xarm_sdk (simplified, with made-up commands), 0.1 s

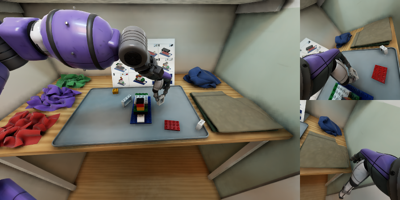R 513 -335 166, 0 0 -100, 99 -14 0, 96, tips 15 -12 123, 21 106 124, 4 106 125, -13 107 122. L 531 105 117, 0 0 -100, -91 41 0, 15, tips 15 -26 124, 16 -66 125, 7 -45 63, -10 -42 56. Base. Head 21 39. Camera 204 30 369, 72 27 -63, 35 -94 0
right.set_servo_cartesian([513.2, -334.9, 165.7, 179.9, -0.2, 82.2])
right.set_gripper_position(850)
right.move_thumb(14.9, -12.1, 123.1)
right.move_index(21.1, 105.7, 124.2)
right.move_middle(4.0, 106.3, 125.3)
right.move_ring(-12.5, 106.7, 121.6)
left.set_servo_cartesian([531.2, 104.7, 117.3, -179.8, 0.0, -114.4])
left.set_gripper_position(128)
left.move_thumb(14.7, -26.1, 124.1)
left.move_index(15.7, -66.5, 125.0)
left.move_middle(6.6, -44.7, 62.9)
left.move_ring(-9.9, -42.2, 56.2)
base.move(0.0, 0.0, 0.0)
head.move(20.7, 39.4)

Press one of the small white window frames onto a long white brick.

right.set_servo_cartesian([513.4, -334.9, 165.5, 179.9, -0.1, 82.2])
left.set_servo_cartesian([536.8, 129.3, 122.3, -179.8, 0.0, -98.4])
left.set_gripper_position(0)
left.move_thumb(17.0, -50.9, 116.4)
left.move_index(18.4, -42.9, 116.7)
left.move_middle(6.7, -44.7, 62.8)
left.move_ring(-9.9, -42.3, 56.1)
